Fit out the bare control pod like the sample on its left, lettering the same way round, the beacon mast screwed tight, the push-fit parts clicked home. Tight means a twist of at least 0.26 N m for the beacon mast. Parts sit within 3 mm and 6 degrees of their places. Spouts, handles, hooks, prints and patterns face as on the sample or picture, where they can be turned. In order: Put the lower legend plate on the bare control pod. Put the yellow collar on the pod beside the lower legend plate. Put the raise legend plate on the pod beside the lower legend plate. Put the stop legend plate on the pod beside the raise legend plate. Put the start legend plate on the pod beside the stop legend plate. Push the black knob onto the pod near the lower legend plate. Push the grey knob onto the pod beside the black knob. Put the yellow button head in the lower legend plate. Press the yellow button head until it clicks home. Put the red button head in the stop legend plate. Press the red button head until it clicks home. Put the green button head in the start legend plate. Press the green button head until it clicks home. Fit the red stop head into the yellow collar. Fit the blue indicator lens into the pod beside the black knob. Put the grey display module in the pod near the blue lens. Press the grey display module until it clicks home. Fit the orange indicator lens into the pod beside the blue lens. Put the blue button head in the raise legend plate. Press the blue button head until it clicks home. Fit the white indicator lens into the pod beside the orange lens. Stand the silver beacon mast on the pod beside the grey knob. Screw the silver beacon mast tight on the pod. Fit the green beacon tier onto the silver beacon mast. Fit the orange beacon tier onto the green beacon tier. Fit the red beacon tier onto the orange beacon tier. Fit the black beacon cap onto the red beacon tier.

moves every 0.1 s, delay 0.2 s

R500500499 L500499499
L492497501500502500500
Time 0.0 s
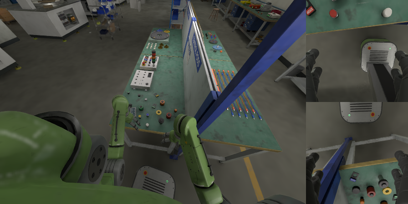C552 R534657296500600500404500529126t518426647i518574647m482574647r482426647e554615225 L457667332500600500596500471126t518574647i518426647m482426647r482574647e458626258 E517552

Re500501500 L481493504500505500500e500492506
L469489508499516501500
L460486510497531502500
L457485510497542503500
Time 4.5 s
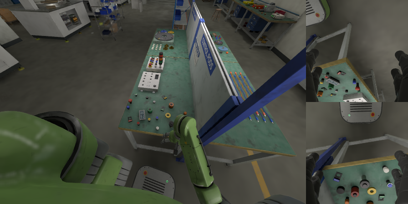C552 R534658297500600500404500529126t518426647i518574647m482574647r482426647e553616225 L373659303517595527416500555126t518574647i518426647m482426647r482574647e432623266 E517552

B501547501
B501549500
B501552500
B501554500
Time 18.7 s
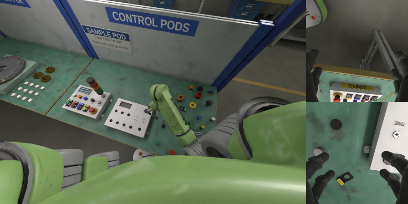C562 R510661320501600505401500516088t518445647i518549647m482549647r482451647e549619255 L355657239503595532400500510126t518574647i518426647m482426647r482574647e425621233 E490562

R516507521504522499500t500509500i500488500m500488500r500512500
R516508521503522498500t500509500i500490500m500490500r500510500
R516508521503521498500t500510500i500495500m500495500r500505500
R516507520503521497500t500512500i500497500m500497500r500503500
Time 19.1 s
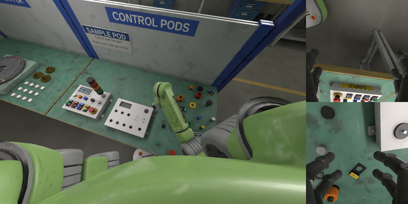C562 R516664329504600509411500546063t518456647i518535647m482535647r482465647e547623258 L355657238503595532400500510126t518574647i518426647m482426647r482574647e425621233 E490562

R516507520503522497500t500503500i500493499m500493499r500507499
R515508520503522497500t500513497i500478494m500478494r500522494 L501499500
R516509521503522497500t500504500i500501500m500501500r500499500
R516509520503520498500i500507501m500507501r500493501
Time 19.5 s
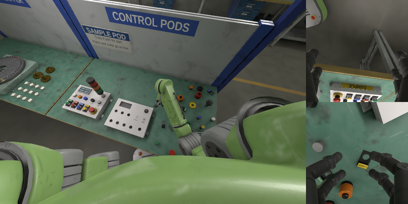C562 R522667338511599510430501571045t518468647i518528647m482528647r482472647e545625263 L355657238503595532400500510126t518574647i518426647m482426647r482574647e425621233 E490562

R515509520502517498500
R513509517501511498500
R511508514501505499500
R508507509
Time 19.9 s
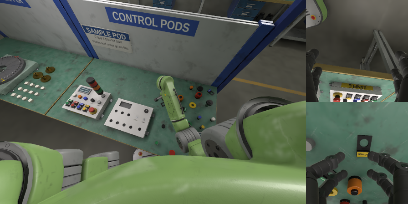C562 R528671346517598509453500588039t518472647i518527646m482527646r482473646e543627270 L355657239503595532400500510126t518574647i518426647m482426647r482574647e425621233 E490562

R506506505
hold
hold
hold
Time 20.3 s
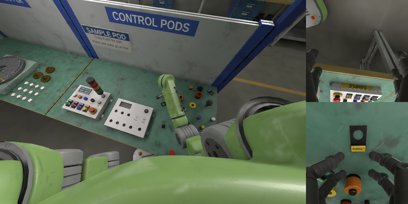C562 R532674351519598509457500590041t518472647i518529646m482529646r482471646e543628273 L355657239503595532400500510126t518574647i518426647m482426647r482574647e425621233 E490562

hold
R501500499
hold
R502500498500501500500
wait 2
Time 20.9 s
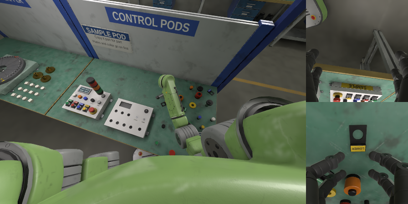C562 R532674351519598509457500590041t518472647i518529646m482529646r482471646e543628273 L355657239503595532400500510126t518574647i518426647m482426647r482574647e425621233 E490562

hold
R501510502
R502521503
R502526503
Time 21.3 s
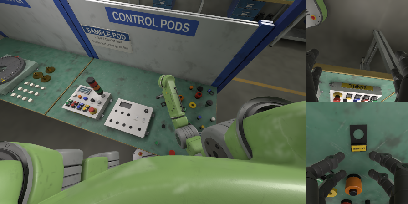C562 R532675351519598509458500591041t518472647i518529646m482529646r482471646e543628273 L355657239503595532400500510126t518574647i518426647m482426647r482574647e425621233 E490562

R502523502
R501514500
hold
hold
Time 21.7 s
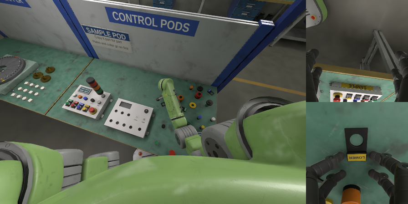C562 R532684352519598509458500591041t518471647i518528646m482529646r482471646e543631273 L355657239503595532400500510126t518574647i518426647m482426647r482574647e425621233 E490562

R502504499
Rt500503500i500498501m500498500r500502500
R502503499t500508500i500493501m500492500r500508500
R502502498t500503500i500499500m500499500r500501500
Rt500504499i500492499m500493499r500507499
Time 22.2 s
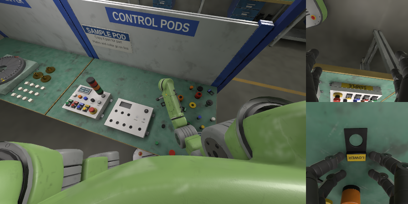C562 R532684353518598509458500591040t518472647i518528646m482528646r482472646e543631274 L355658239503595532400500510126t518574647i518426647m482426647r482574647e425621233 E490562

R502501497t500508498i500486497m500488497r500512497
R500490496t500509497i500484496m500486496r500514496
R495478494i500487497
R482467488500498499500t500510497i500486496m500494498r500506498
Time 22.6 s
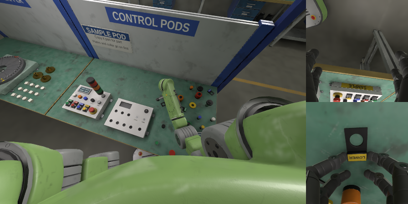C562 R532684352518598509458500591030t518477646i518524646m482517645r482483645e543631273 L355657239503595532400500510126t518574647i518426647m482426647r482574647e425621233 E490562

R468465478500495499500t500509498i500488497m500499500r500501500
R457470471501488499500t500510497i500486496m500499500r500501500
R451479466501481498500
R449487464501478497500
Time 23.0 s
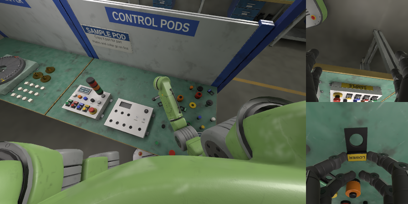C562 R523671345519598511453500588030t518478646i518523646m482510642r482490642e542628271 L355657238503595532400500510126t518574647i518426647m482426647r482574647e425621233 E490562

R448492463501477498500
R447496463501477498500
R447497463501476498500
R447499463502476499500
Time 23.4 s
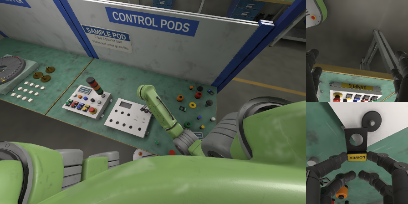C562 R502666331518596519428500570029t518478646i518523646m482510642r482490642e541626265 L355657239503595532400500510126t518574647i518426647m482426647r482574647e425621233 E490562

R447500464502477499500
R449501464502479500500
R452502466501482500500
R463505473500489500500
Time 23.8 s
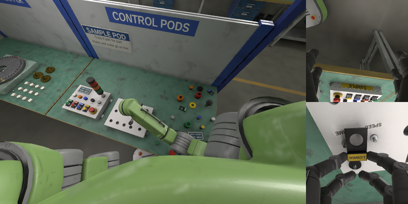C562 R480666317514595527410501543029t518478646i518523646m482510642r482490642e537626263 L355657239503595532400500510126t518574647i518426647m482426647r482574647e425621233 E490562

R474505482500495501500
R487504491
Rt500508498i500488497m500502501r500498501
Rt500505499i500492498m500506502r500494502
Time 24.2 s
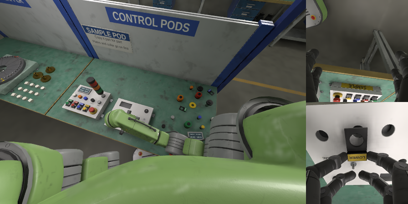C562 R466667307510595530405501530029t518478646i518523646m482510642r482490642e530627263 L355657239503595532400500510126t518574647i518426647m482426647r482574647e425621233 E490562

Rt500504499i500494498m500507502r500493502
Ri500494499
hold
hold
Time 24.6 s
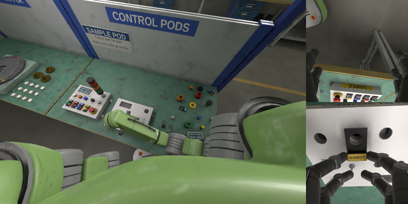C562 R465668307510595530405500530030t518477647i518524646m482515644r482485644e530627263 L355657239503595532400500510126t518574647i518426647m482426647r482574647e425621233 E490562

hold
R501500500
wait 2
R501499500
R501500499
R502502498
R502504498
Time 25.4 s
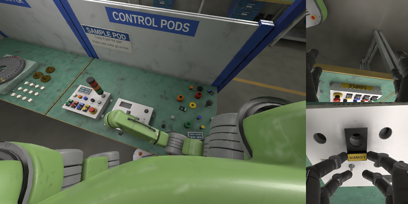C562 R465668307510595530405500530031t518477646i518524647m482517644r482483644e530627263 L355657239503595532400500510126t518574647i518426647m482426647r482574647e425621233 E490562

R501506499
R501505499
hold
R501500500500501500500
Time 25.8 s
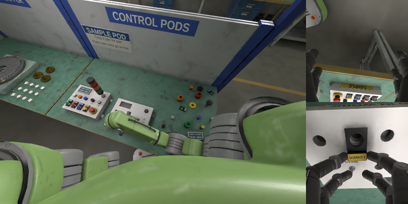C562 R465670306510595530405500530031t518477646i518524647m482517644r482483644e530628263 L355657239503595532400500510126t518574647i518426647m482426647r482574647e425621233 E490562

R501500500
hold
Rt500502499i500496499
R501499499t500499500i500499500
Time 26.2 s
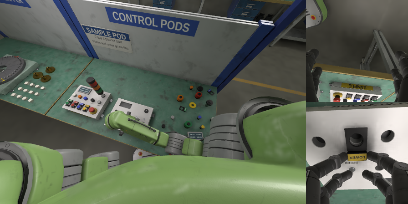C562 R465670306510595530405500531031t518477646i518524647m482517644r482483644e530628263 L355657239503595532400500510126t518574647i518426647m482426647r482574647e425621233 E490562

Ri500501500m500501500r500499500
Rt500499500i500502500m500502500r500498500
R501500500t500498500i500503500m500503500r500497500
R501499500i500503500m500503500r500497500
R505495504i500501500m500505501r500495501
R511487510m500505502r500495502
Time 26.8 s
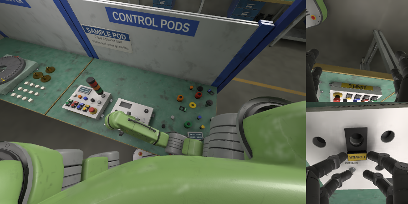C562 R465670306510595530405500531035t518475647i518526647m482518645r482482645e530628263 L355657239503595532400500510126t518574647i518426647m482426647r482574647e425621233 E490562

R522485521499500500500m500505502r500495502
R536488534498500501500
R546494543497500501500m500502500r500498500
R551498545496500501500r500498500
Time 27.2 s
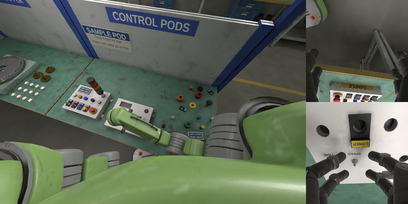C562 R470666311510595529405500531037t518474647i518527647m482524646r482476646e532627264 L355657239503595532400500510126t518574647i518426647m482426647r482574647e425621233 E490562

R554500542495500501500m500501500
R557500538495500501500
R559500535496499501500
R562500530496499501500
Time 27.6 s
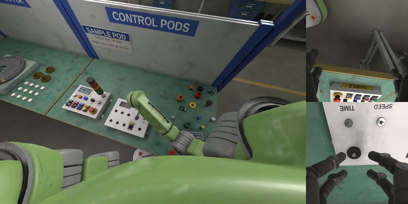C562 R489665328508597523405500531037t518474647i518527647m482526646r482474646e539627265 L355657239503595532400500510126t518574647i518426647m482426647r482574647e425621233 E490562

R564500526495500501500
R566501523495500501500
R567501520495500501500
R567501516495500501500
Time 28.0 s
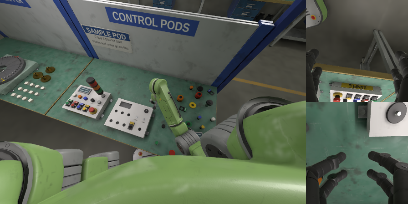C562 R514665341505599516405500530037t518474647i518527647m482526646r482474646e544627266 L355657239503595532400500510126t518574647i518426647m482426647r482574647e425621233 E490562

R568500511495500501500
R569500507495500500500
R569501501495500500500
R569502496495500500500
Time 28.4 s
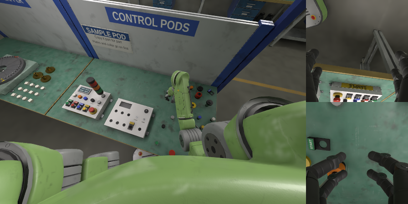C562 R541665348502600508404499530037t518474647i518527647m482526646r482474646e547625269 L355657239503595532400500510126t518574647i518426647m482426647r482574647e425621233 E490562

R567507492496500501500
R562515491497500500500
R549523491498500499500
R529526495499500499500
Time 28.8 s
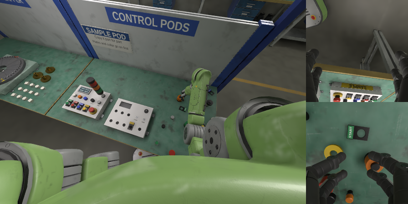C562 R569666347500600502404499529037t518474647i518527647m482526646r482474646e552622274 L355657239503595532400500510126t518574647i518426647m482426647r482574647e425621233 E490562

R513522497
hold
hold
hold
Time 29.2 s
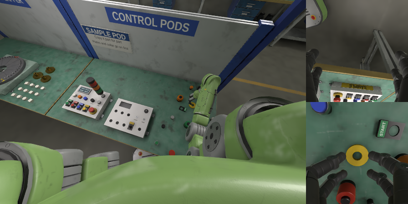C562 R583676345500600500404500529037t518474647i518527647m482526646r482473646e555625275 L354657239503595532400500510126t518574647i518426647m482426647r482574647e424621233 E490562

hold
R500506500t500494500i500505500m500506500r500495500
R500512500t500492500i500507500m500508500r500492500
R500517499
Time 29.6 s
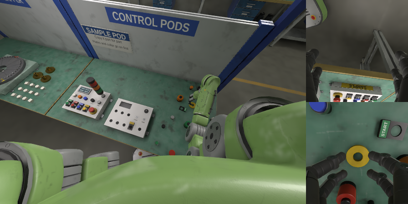C562 R583676345500600500404500530037t518474647i518527647m482526646r482473646e555625275 L355657239503595532400500510126t518574647i518426647m482426647r482574647e425621233 E490562

R500518499
R499516499
R499512499
R500506499
